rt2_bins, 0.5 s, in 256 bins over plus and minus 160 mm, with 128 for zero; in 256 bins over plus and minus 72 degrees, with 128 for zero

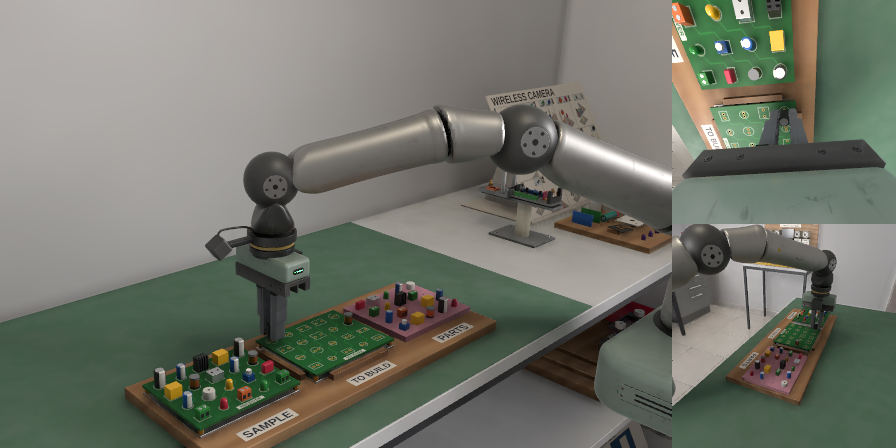R 446 580 905, 0 0 -100, 100 0 0, 13. Camera -306 1200 1397, 67 -67 -32, -70 -72 3

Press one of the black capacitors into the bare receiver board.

0 128 128 119 128 128 128 255
